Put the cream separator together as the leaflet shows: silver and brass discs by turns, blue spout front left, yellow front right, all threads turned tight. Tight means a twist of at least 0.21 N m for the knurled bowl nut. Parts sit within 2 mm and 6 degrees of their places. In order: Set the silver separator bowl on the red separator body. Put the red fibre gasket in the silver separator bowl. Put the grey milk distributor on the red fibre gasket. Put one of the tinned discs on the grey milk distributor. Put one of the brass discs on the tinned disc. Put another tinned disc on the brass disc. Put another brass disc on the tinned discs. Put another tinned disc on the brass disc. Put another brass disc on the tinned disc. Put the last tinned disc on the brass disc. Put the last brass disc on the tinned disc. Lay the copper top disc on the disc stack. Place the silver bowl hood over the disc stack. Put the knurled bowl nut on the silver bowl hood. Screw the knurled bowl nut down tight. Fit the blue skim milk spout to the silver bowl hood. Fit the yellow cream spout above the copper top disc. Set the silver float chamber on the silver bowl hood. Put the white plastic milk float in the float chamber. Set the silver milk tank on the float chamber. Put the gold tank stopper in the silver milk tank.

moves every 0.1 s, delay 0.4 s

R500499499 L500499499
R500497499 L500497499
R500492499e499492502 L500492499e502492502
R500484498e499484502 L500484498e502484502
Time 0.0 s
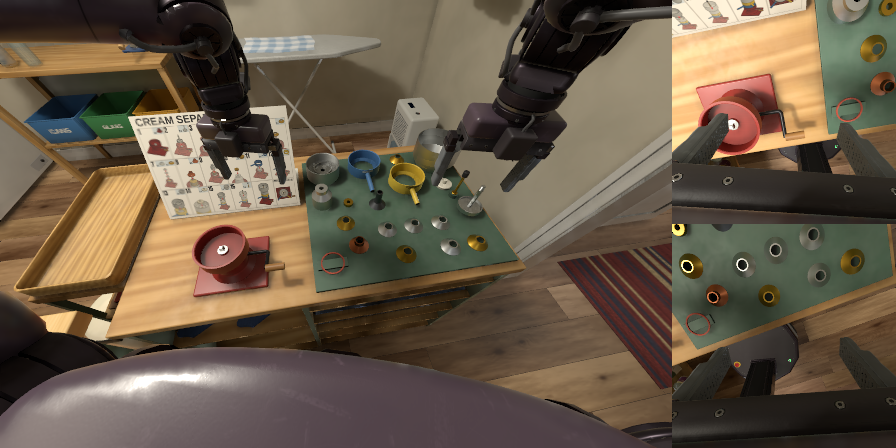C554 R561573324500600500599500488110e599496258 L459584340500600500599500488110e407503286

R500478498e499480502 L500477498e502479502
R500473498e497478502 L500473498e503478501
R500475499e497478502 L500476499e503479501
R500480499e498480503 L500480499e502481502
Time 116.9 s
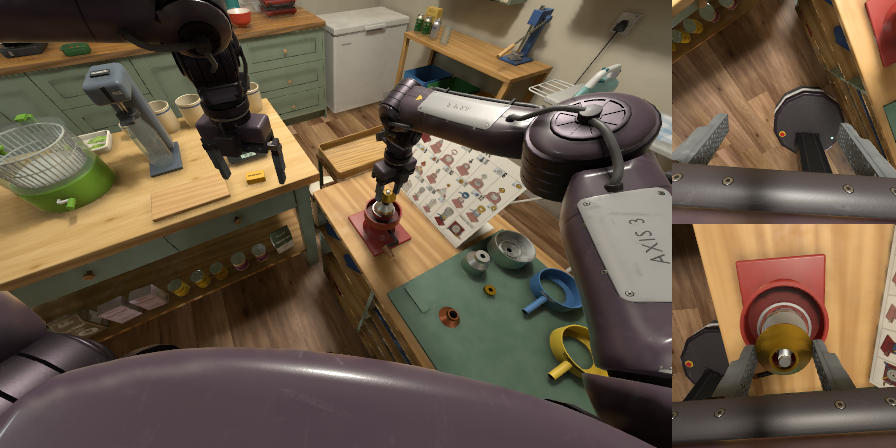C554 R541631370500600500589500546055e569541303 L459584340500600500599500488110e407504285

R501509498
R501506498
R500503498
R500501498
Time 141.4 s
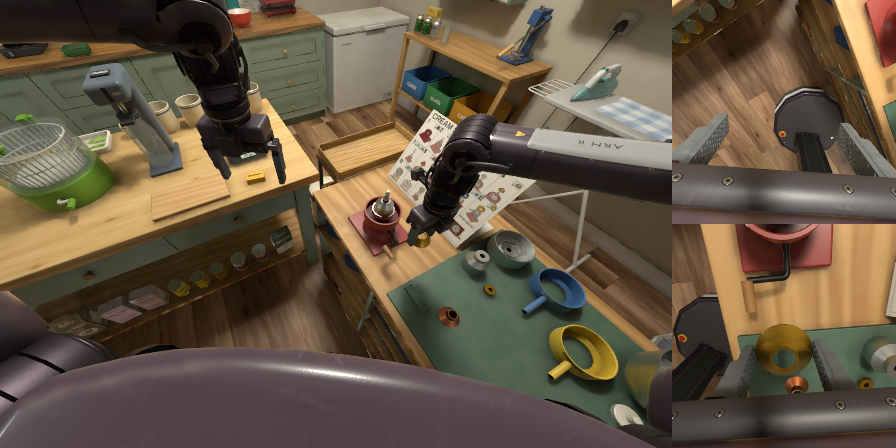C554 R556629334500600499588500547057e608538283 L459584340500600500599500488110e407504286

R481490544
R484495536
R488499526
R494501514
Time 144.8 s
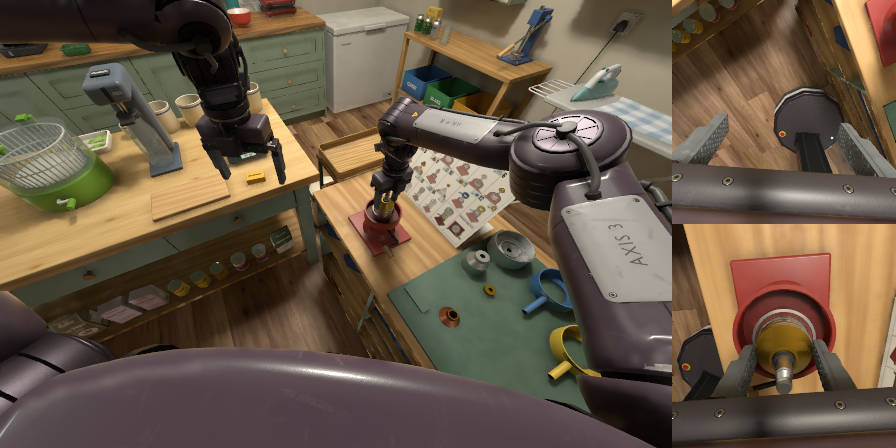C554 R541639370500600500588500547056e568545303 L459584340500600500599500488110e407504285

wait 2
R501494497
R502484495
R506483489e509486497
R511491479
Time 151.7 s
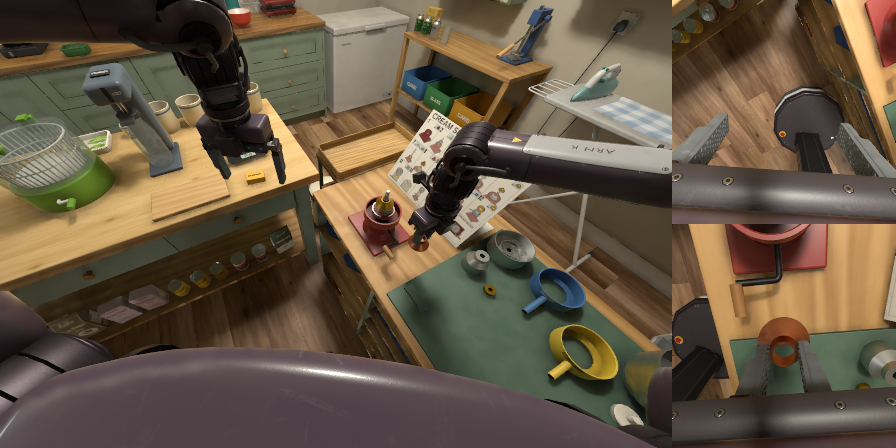C554 R559633335500600499588500547028e606538285 L459584340500600500599500488110e407504286

R479481538
R482491533
R486499525
R493500513
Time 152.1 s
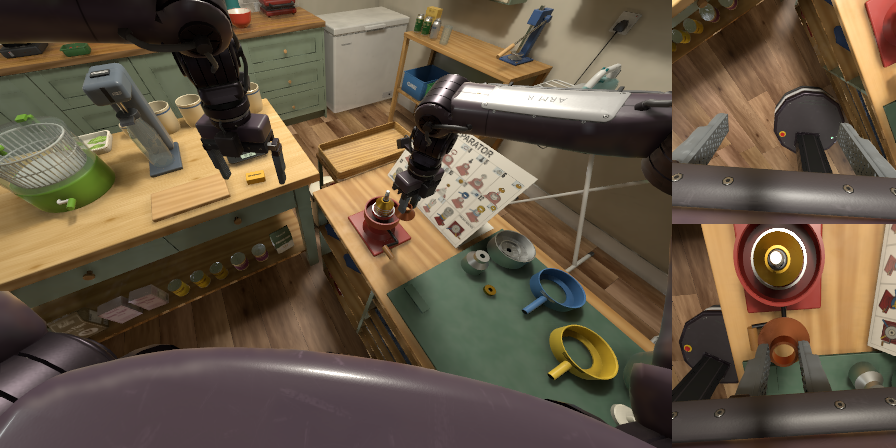C554 R550621353500600499588500547027e589530294 L459584340500600500599500488110e407504286

hold
hold
hold
hold
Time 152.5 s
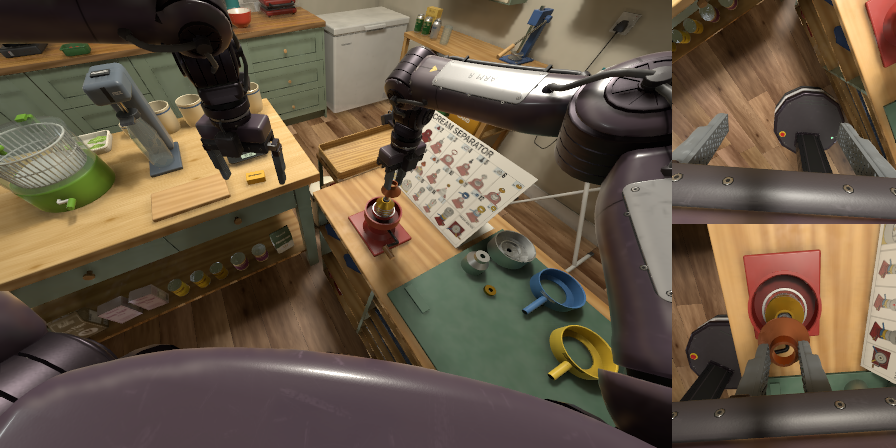C554 R542616368500600499588500547027e570531300 L459584340500600500599500488110e407504285

hold
hold
R501500498
hold
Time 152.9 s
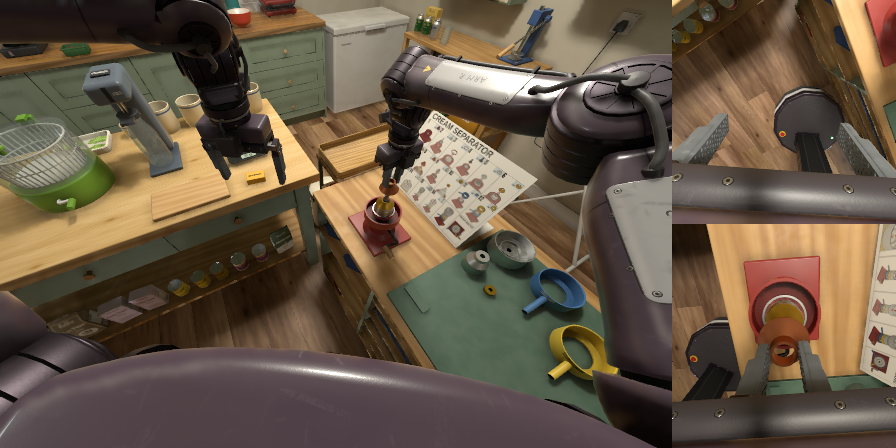C554 R541616370500600500588500547027e568532301 L459584340500600500599500488110e407504286

hold
hold
hold
R501504498
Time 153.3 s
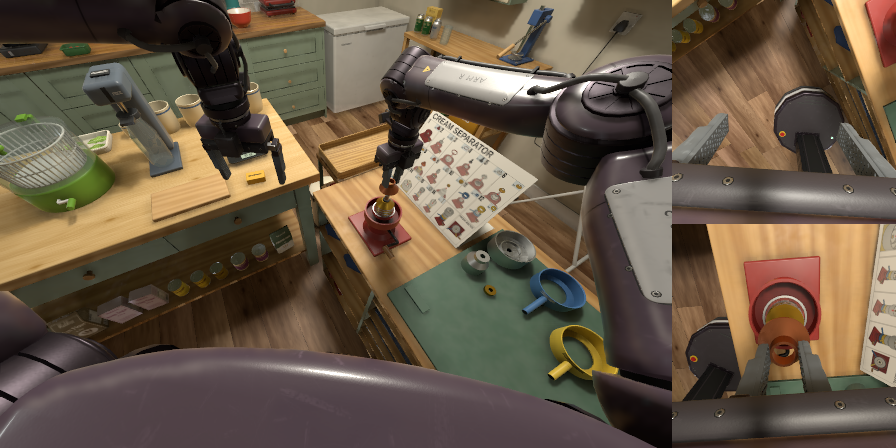C554 R541617370500600500588500547027e569532301 L459584340500600500599500488110e407504285

R501510498
R502519498
R502526498
R501525498
R501520498
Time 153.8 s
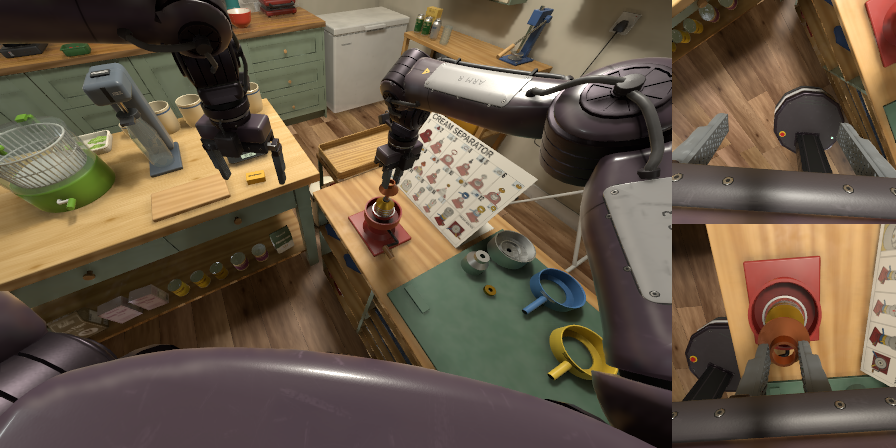C554 R541618370500600500588500547027e569532301 L459584340500600500599500488110e407504285

R500513498
R500508497
R501505497
R501503498
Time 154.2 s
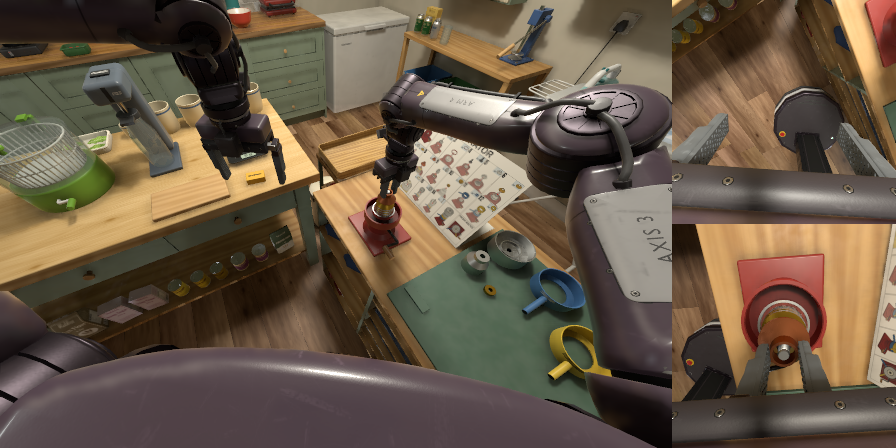C554 R541629370500600500588500547027e569538302 L459584340500600500599500488110e407504285

hold
hold
R501500498500500500516
hold
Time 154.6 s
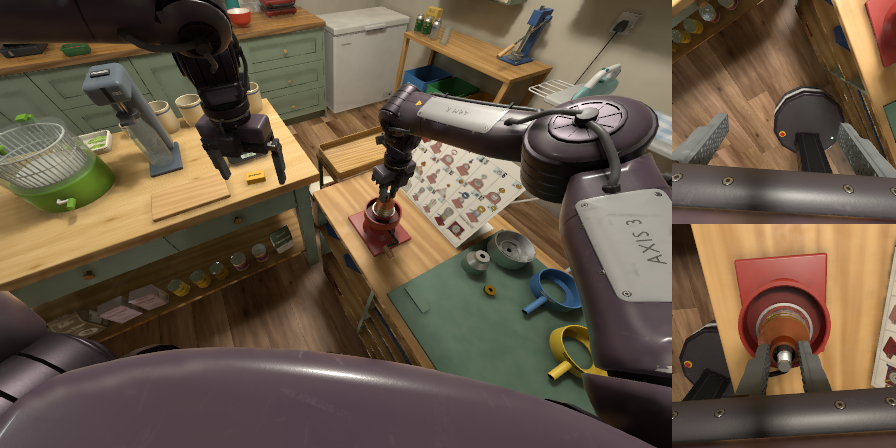C554 R541633370500600500588500547027e569541303 L459584340500600500599500488110e407504285

hold
hold
hold
hold
R501497497
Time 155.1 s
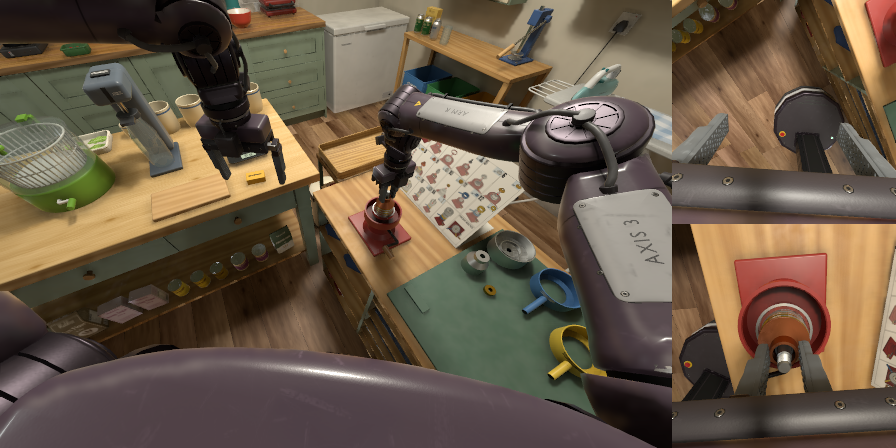C554 R541633370500600500588500547036e569541303 L459584340500600500599500488110e407504285

R502488496
R504482493
R512488483e521487493
R520498472
R529506464
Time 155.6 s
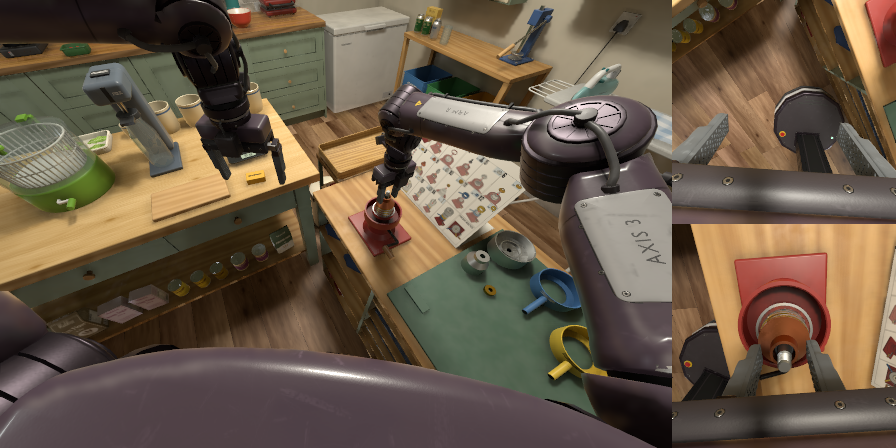C554 R541632369500600500588500547043e569541303 L459584340500600500599500488110e407504285

R534511460
R537514461
R539514465500500500514e539502477
R541514468e535502476
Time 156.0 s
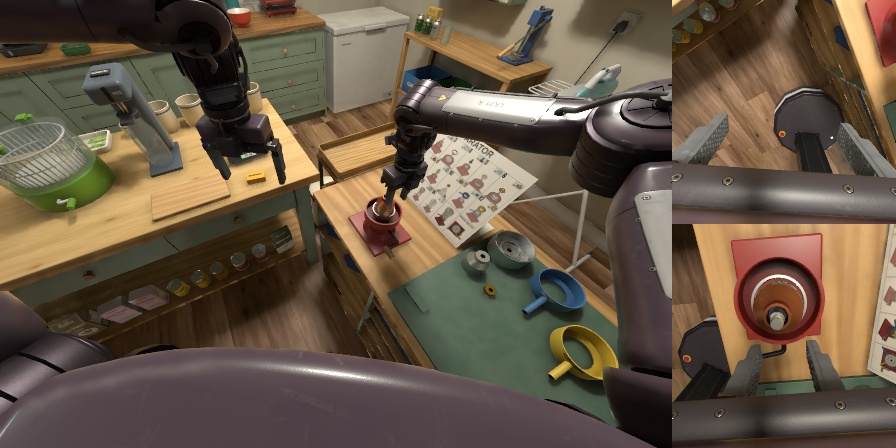C554 R547628361500600500588500547043e580535299 L459584340500600500599500488110e407504285

R543513470e532504475
R546514474e530507474
R547514478e526508475
R549514481e524514475
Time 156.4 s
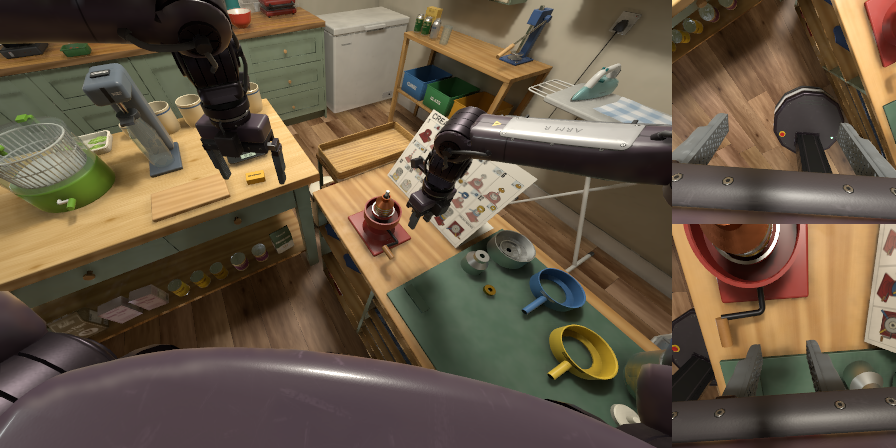C554 R564635345500600501588499547043e600536289 L459584340500600500599500488110e407504286

R550513485
R550514489
R549513493e512513484
R541511495e509513488
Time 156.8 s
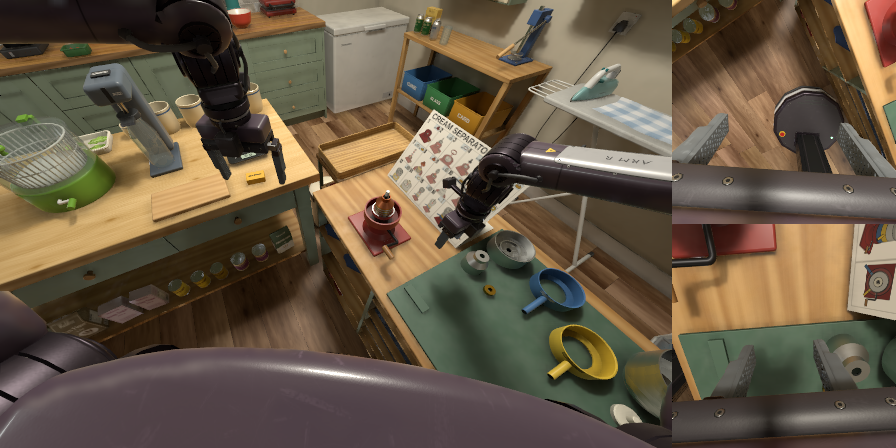C554 R584641335500600500588500547057e614538277 L459584340500600500599500488110e407504286

R531507496e503507496
R516503498
hold
hold
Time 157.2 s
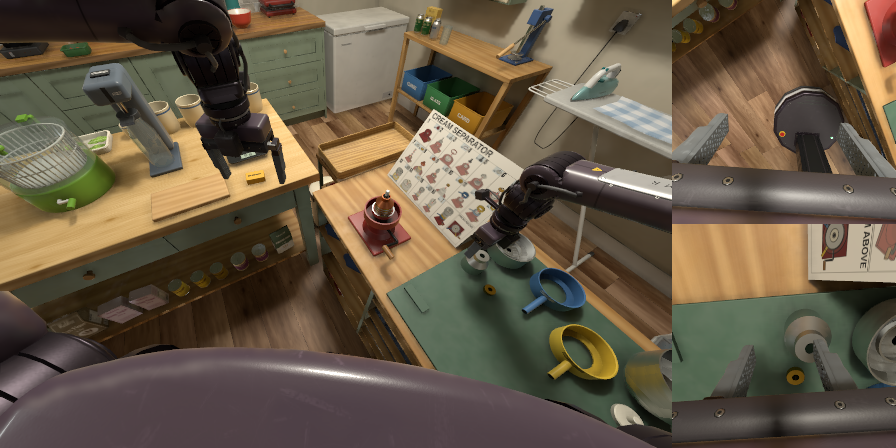C554 R606647331500600500588500547057e622544267 L459584340500600500599500488110e407504286

hold
hold
hold
R499498500
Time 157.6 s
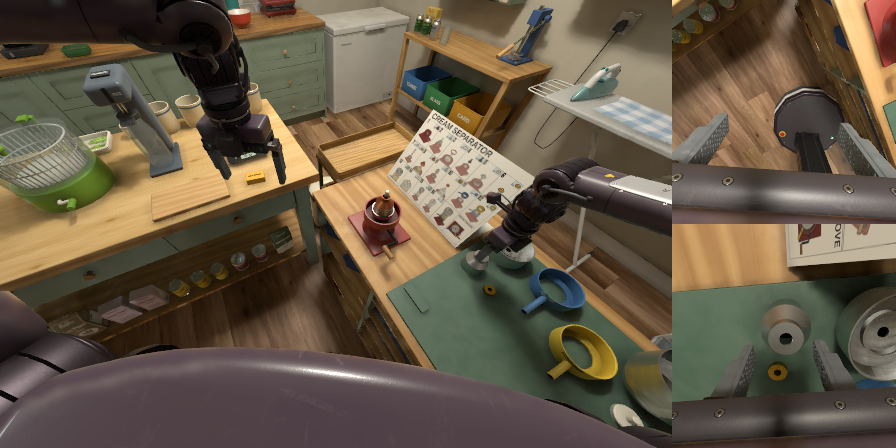C554 R612649330500600500588500547057e623546264 L459584340500600500599500488110e407504286

R498498501
hold
R499499499
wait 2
R500505500
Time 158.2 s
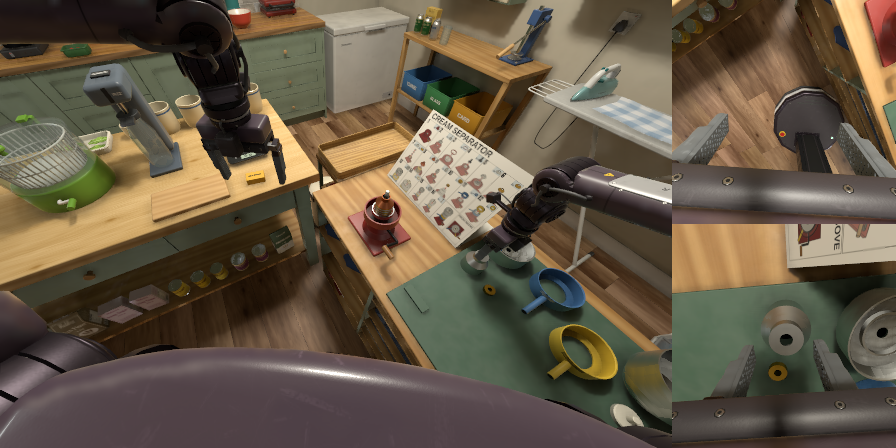C554 R612649331500600500588500547057e623546265 L459584340500600500599500488110e407504286

R501512501
R501516500
R500516499
R499512499
R499506499
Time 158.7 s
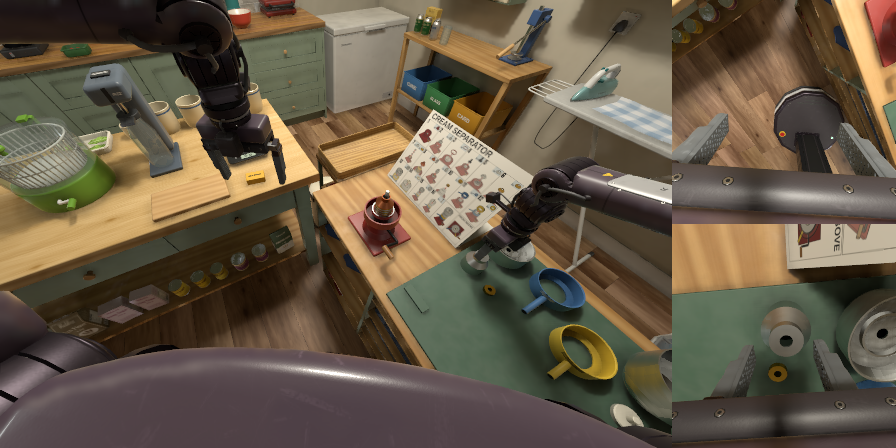C554 R612650331500600500588500547057e623546265 L459584340500600500599500488110e407504286

hold
hold
R499499499500500500472
hold
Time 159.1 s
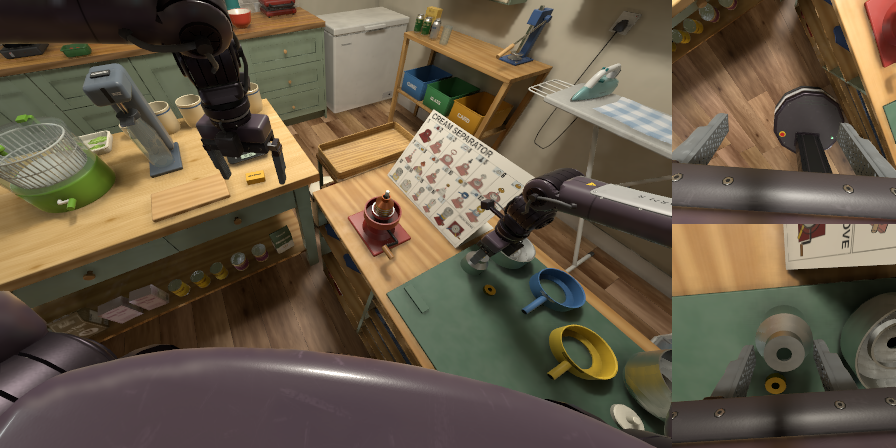C554 R613657331500600500588500547057e622549267 L459584340500600500599500488110e407504286

hold
hold
hold
hold
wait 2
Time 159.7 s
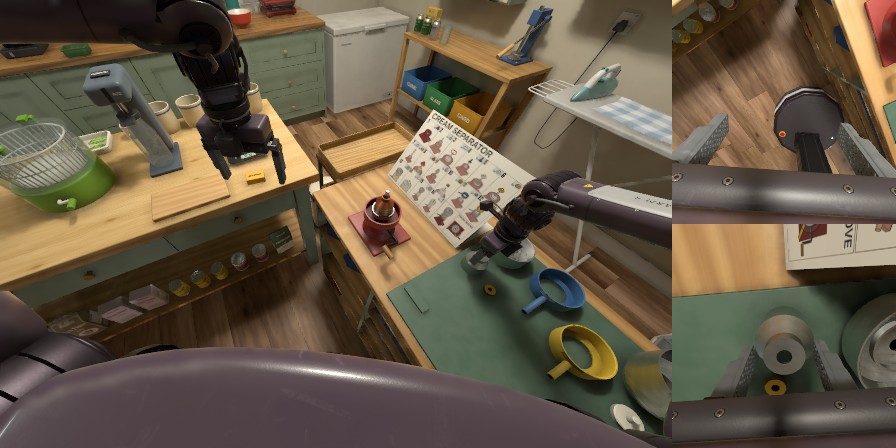C554 R613658331500600500588500547057e622550267 L459584340500600500599500488110e407504286

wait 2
R497488500
R492478503
R481473509
R469472514
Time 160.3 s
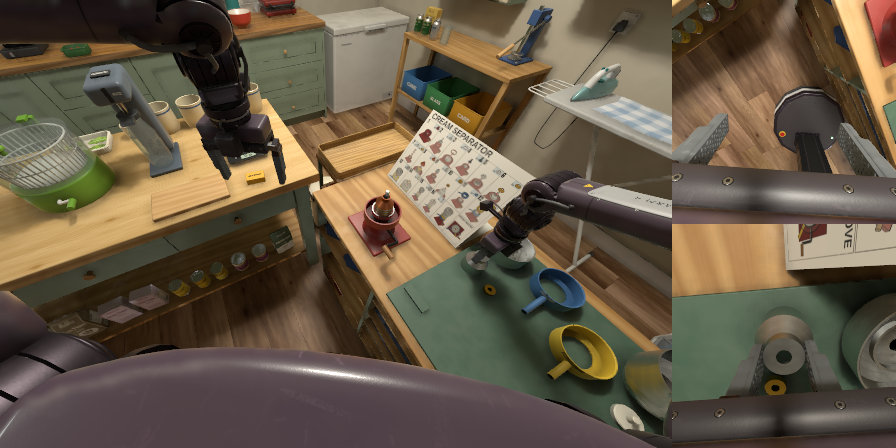C554 R613657331500600500588500547039e622550267 L459584340500600500599500488110e407504286

R464471518e484487522
R462471519
R462471519
R463471519
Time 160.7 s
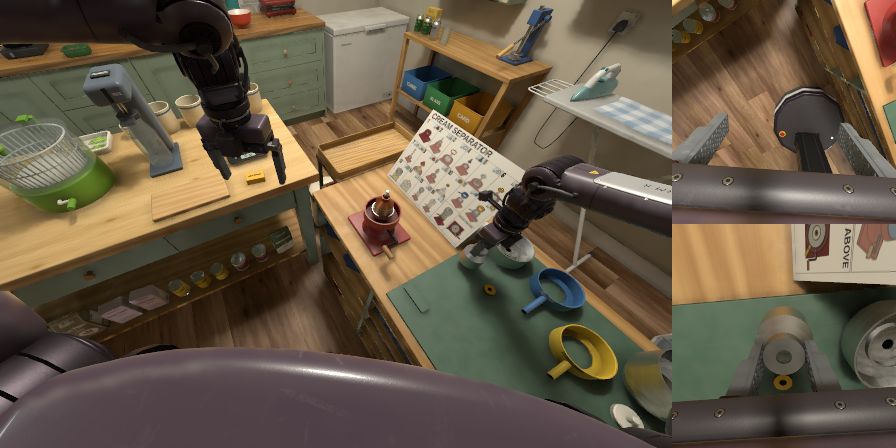C554 R607649334500600500589500547039e621547268 L458584340500600500599500488110e406504286

R463471518
R462471518e474487523
R462471519e469481523
R463471519e465478522
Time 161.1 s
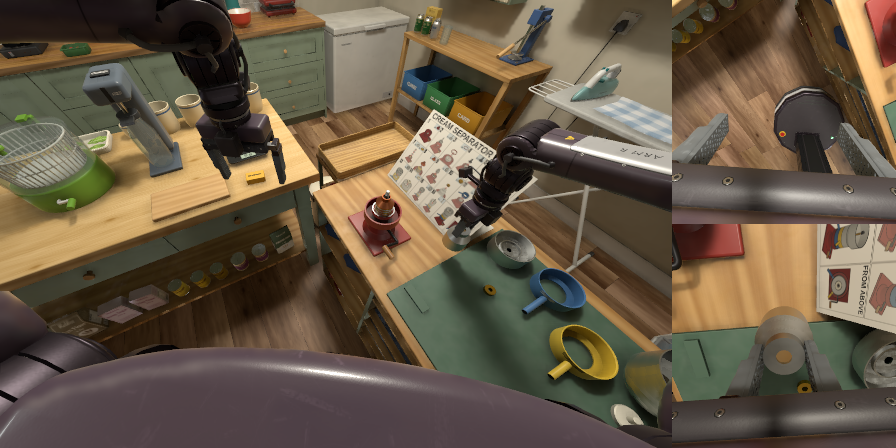C554 R591636343500600500588500547039e615541276 L459584340500600500599500488110e407504286

R463471518e464479519
R463471518e462483518
R463471519e458484517
R464473519e455485515
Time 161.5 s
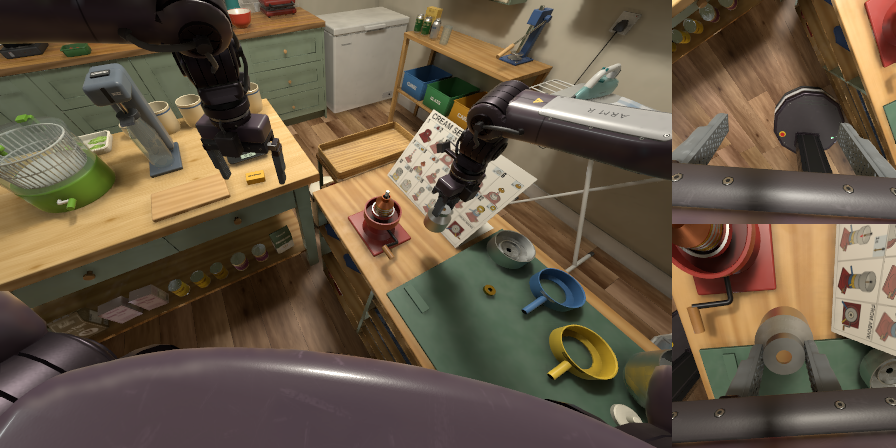C554 R574624352500600500588500547039e605535285 L459584340500600500599500488110e407504286

R463478519e453493516
R463486518e453502515
R467494516e457508513
R476500512e465510510
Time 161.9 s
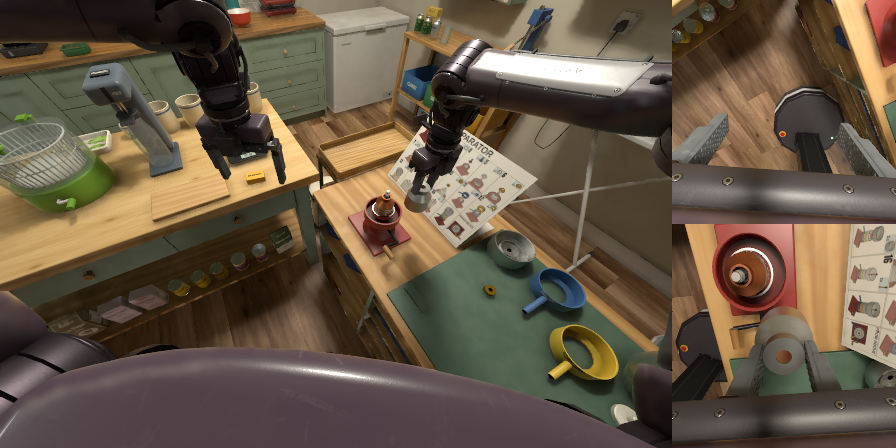C554 R558611361500600500588500547039e589526292 L459584340500600500599500488110e407504285

R488501505
hold
hold
hold
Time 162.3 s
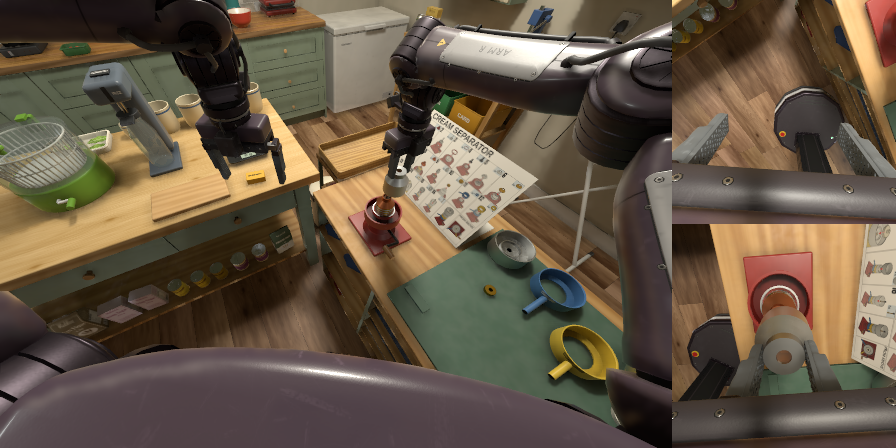C554 R543606369500600500588500547039e570525298 L459584340500600500599500488110e407504285

hold
hold
R501500498
R502500497
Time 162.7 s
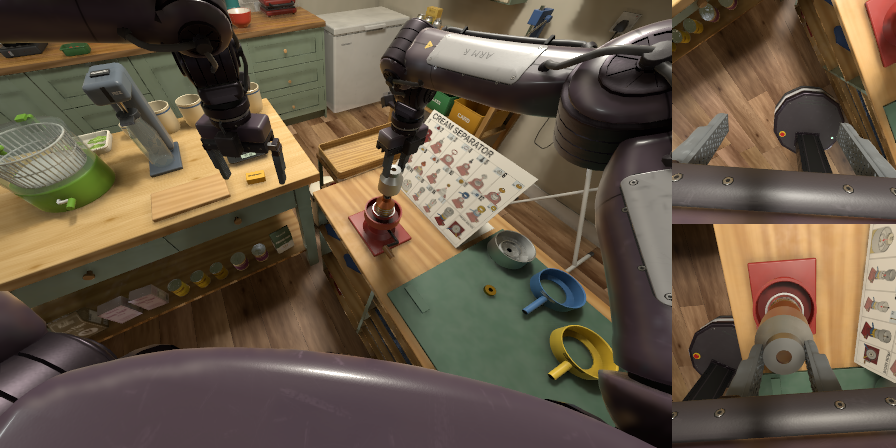C554 R541606370500600500588500547039e566526299 L459584340500600500599500488110e407504285

hold
hold
hold
hold
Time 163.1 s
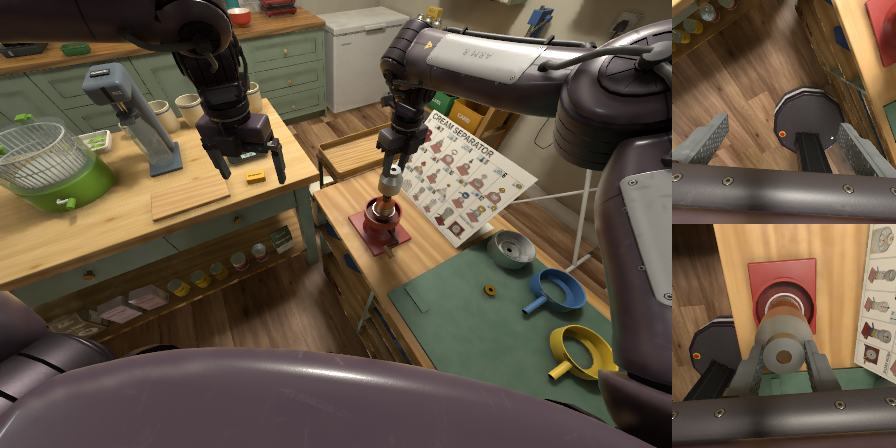C554 R541607370500600500588500547039e566526299 L459584340500600500599500488110e407504285

R501504498
R501511498
R501523498
R501532498
R501528497
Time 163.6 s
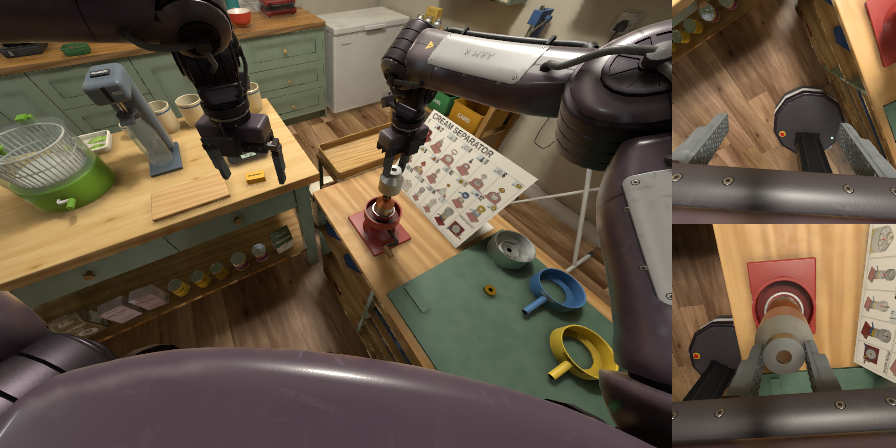C554 R541607370500600500588500547039e566526299 L459584340500600500599500488110e407504285

R501520498
R501516498
R501516497
R501514497
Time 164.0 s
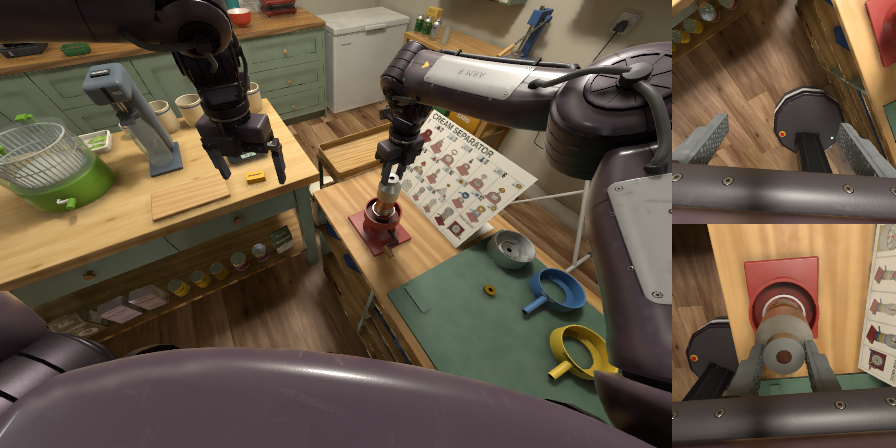C554 R541616370500600500588500547039e568531301 L459584340500600500599500488110e407504285

R501512498
R501508499
R501504498
hold
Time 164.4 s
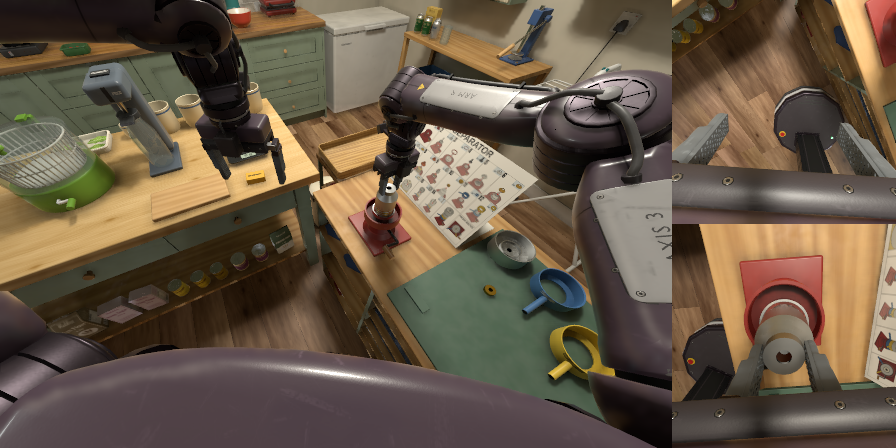C554 R541625370500600500588500547039e568535302 L459584340500600500599500488110e407504285

hold
R501499498
hold
hold
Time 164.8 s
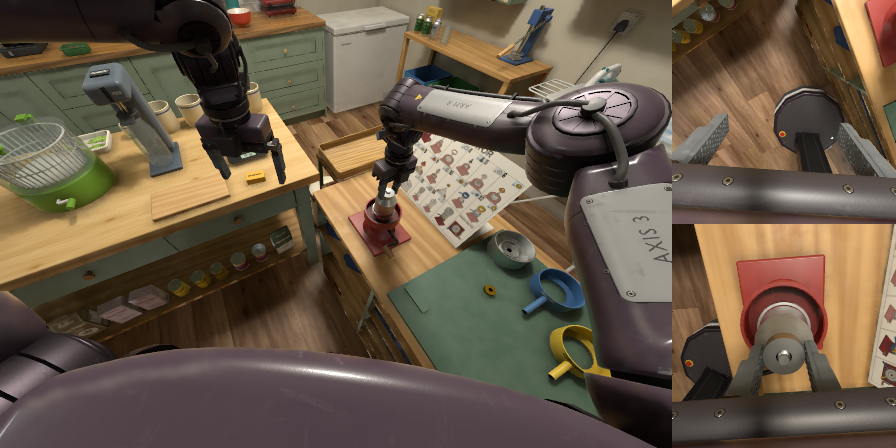C554 R541629370500600500588500547039e568538302 L459584340500600500599500488110e407504285

R501500498
R500501498
R500501498
R501501498
R501502498
R501502498
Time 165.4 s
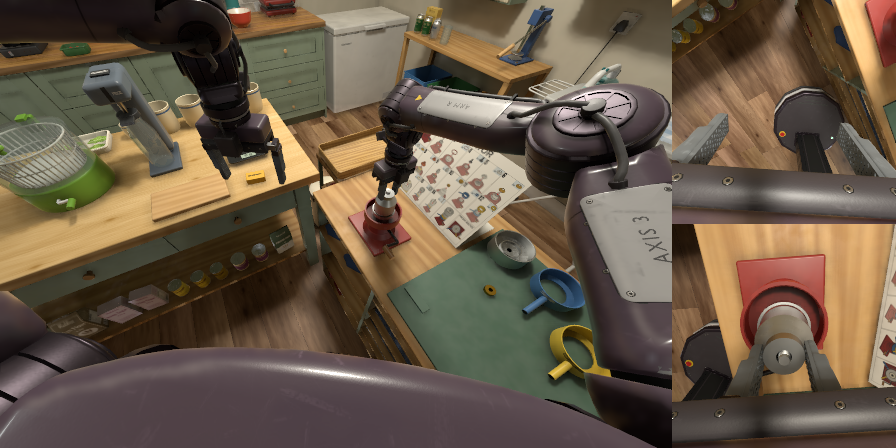C554 R541629370500600500588500547039e568538302 L459584340500600500599500488110e407504285

R501501498
R501501498
hold
hold
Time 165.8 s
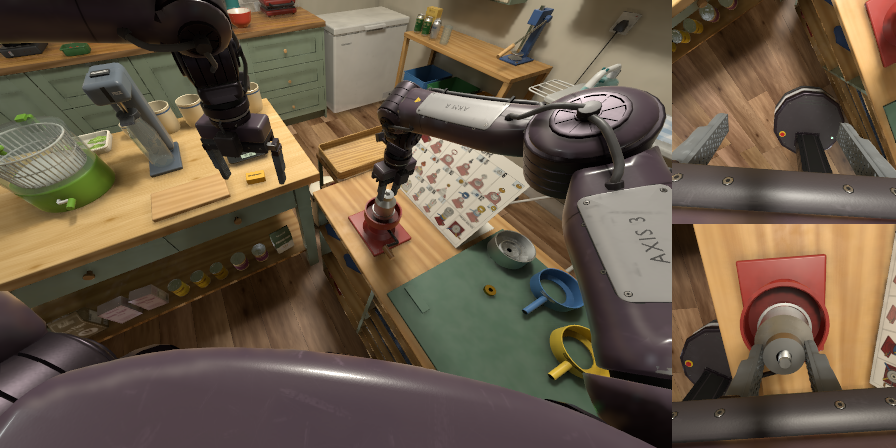C554 R541631370500600500588500547039e568539302 L459584340500600500599500488110e407504285

R501500498500500500514
hold
hold
hold
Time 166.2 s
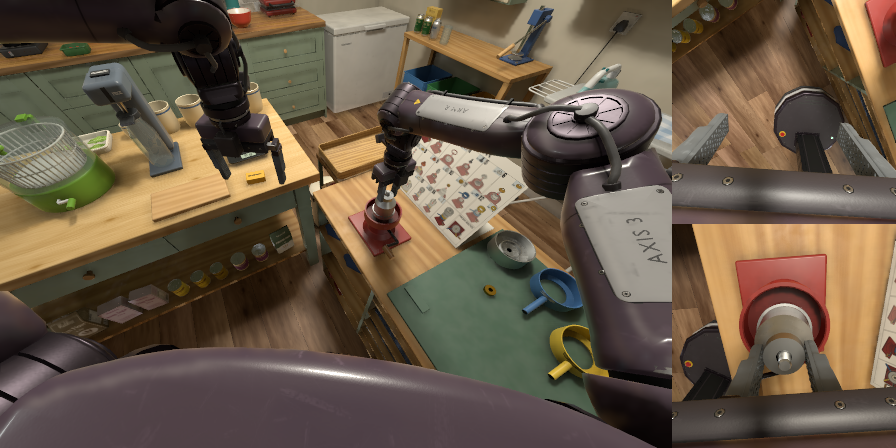C554 R541631370500600500588500547039e568539303 L459584340500600500599500488110e407504285

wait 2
R501497498
R502488497
R504480496
R512483489500499500500e513487495
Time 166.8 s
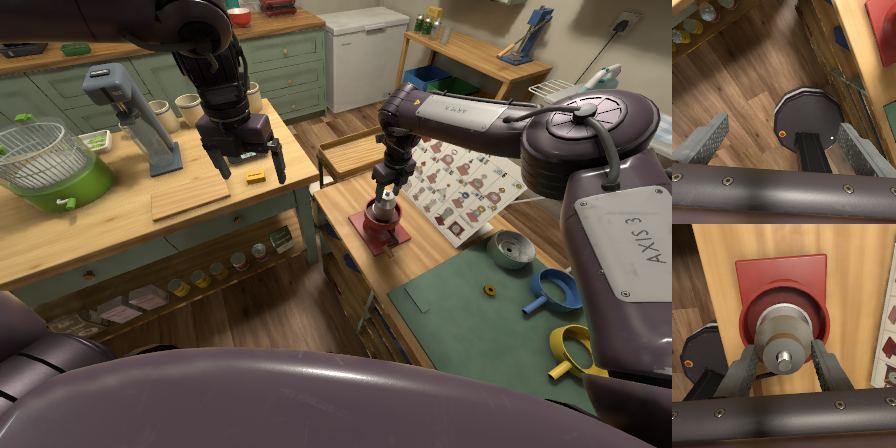C554 R541632370500600500588500547053e568539302 L459584340500600500599500488110e407504285

R522492481500498500500e526488492
R532504474500495500500e538493488
R538512470500493501500e542497485
R539517469500492501500
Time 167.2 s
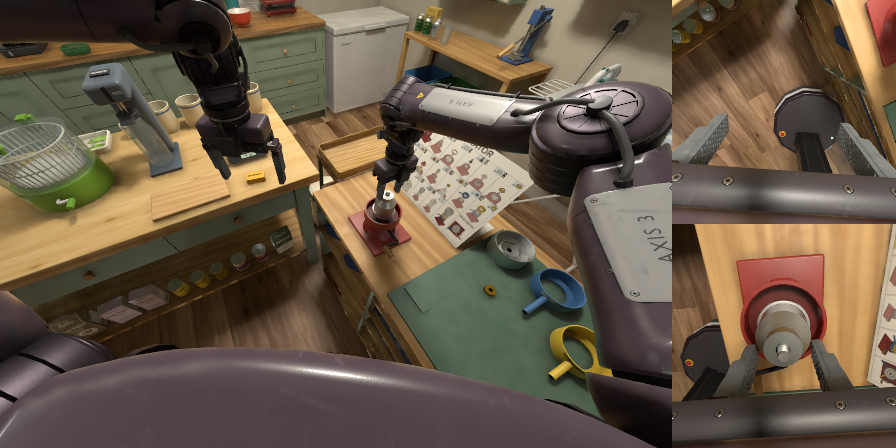C554 R542627369500600500588500547053e569537302 L459584340500600500599500488110e407504285

R538519469500492500494
R537520469500492500500e536512482
R537520469500492500500e535514480
R537521469499492500500e532516479
